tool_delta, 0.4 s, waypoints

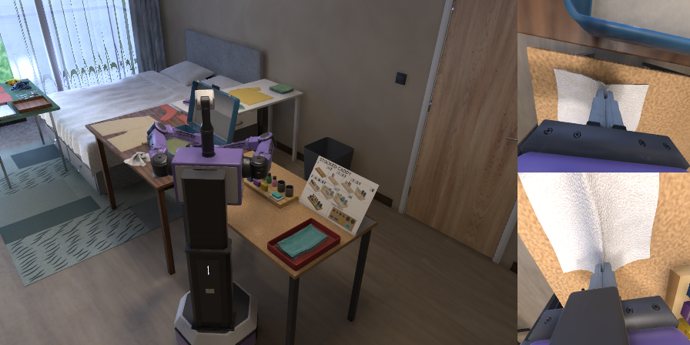R -252 1331 2135, 0 100 0, 77 0 64, 4. L -386 1331 2295, 0 100 1, 77 0 64, 4. Base. Camera 2207, 0 51 86, 100 -1 0

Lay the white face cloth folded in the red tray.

R495496404500500495496 L497487404500500495496 B500500500
